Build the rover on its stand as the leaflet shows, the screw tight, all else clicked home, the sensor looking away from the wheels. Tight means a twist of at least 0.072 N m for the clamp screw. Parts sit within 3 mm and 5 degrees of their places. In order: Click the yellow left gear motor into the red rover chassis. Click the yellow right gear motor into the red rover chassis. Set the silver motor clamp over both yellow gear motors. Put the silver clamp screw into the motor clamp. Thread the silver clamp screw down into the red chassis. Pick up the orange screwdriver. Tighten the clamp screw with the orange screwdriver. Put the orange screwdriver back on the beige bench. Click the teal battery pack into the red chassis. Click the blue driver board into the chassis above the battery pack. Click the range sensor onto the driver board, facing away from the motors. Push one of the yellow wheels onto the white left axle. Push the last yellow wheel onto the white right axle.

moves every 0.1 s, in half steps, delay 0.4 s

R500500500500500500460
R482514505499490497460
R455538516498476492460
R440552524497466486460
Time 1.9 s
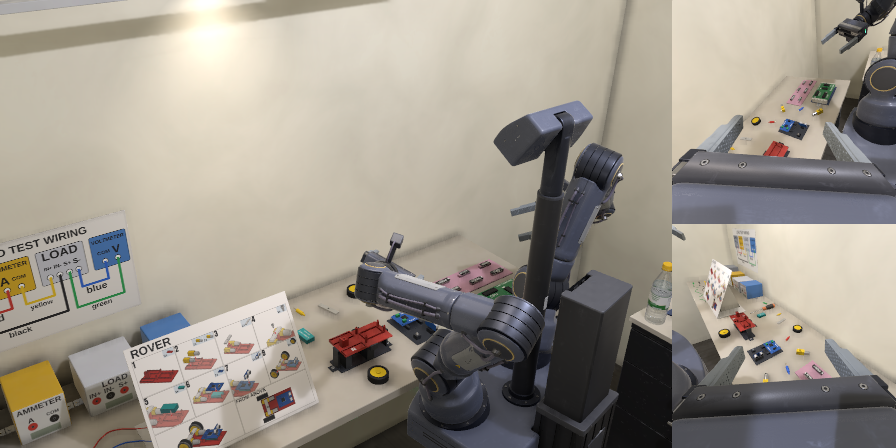C528 R623734675405531507503486599110e651665618 L533715591530537588584532457110e572683487

R437556525497464486460
R437556522499464484465
R438558523500464486500
R440556524502464487500
R439558526502464487500
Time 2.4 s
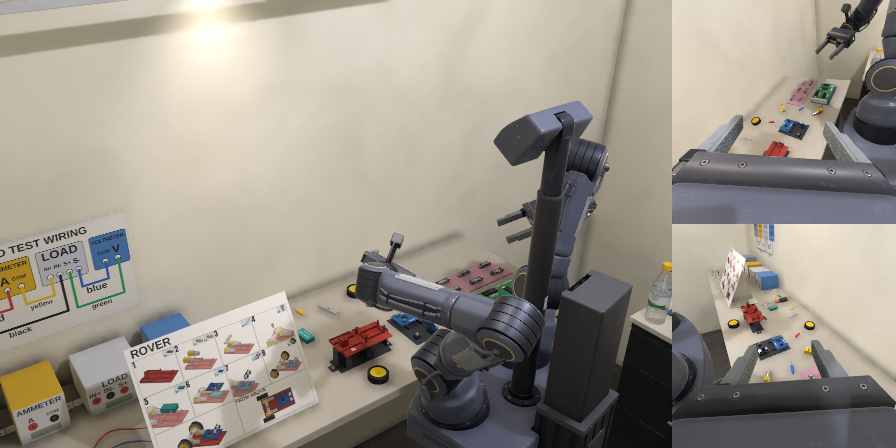C528 R612744679409539486480488597066e645666635 L533715591530537588584532457110e572683487

R439556526503464485500
R440556524505464486500
R441556525506466487500
R441556525506466487500
R440556527507464486500
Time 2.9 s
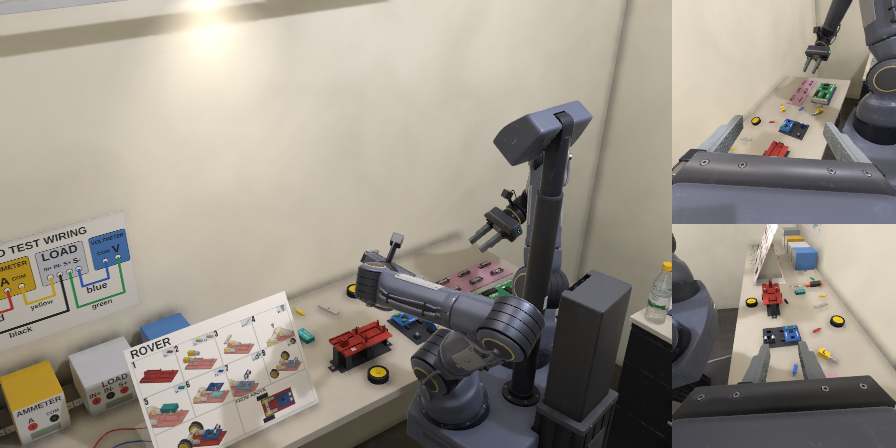C528 R597758685423549460450492586038e633672654 L533715591530537588584532457110e572683487

R439556529509464487500
R441556530510464490500
R442556528511464491500
R444556529511466491500
R443556531513466492500
